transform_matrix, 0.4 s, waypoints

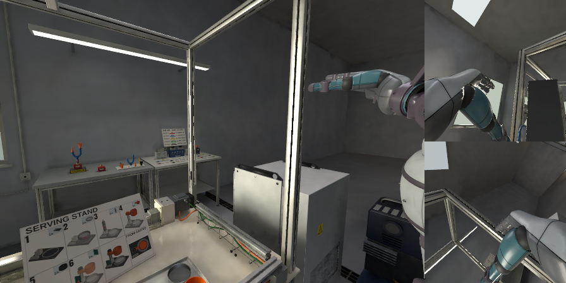R 437 -592 734, 98 16 12, 12 -96 25, 119, tips 21 -14 152, 30 130 154, 6 130 155. L 295 620 769, 93 27 -25, 0 -68 -73, 119, tips 21 14 152, 30 -130 154, 6 -130 154. Base. Head -36 6. Camera 215 -54 633, 80 -58 -11, -59 -81 0
right matrix: -0.156 0.125 0.980 0.437 0.233 -0.959 0.159 -0.592 0.960 0.254 0.121 0.734; gripper: 0.119; thumb: 0.021 -0.014 0.152; index: 0.030 0.130 0.154; middle: 0.006 0.130 0.155
left matrix: 0.369 -0.002 0.930 0.295 -0.678 -0.685 0.267 0.620 0.636 -0.729 -0.254 0.769; gripper: 0.119; thumb: 0.021 0.014 0.152; index: 0.030 -0.130 0.154; middle: 0.006 -0.130 0.154
base: 0.000 0.000 0.000
head: -0.627 0.113

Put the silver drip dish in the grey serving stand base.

right matrix: -0.155 0.124 0.980 0.436 0.232 -0.960 0.158 -0.592 0.960 0.252 0.119 0.734
left matrix: 0.369 -0.002 0.930 0.294 -0.678 -0.685 0.267 0.620 0.636 -0.729 -0.254 0.769; thumb: 0.021 0.013 0.152
base: 0.005 -0.030 0.012
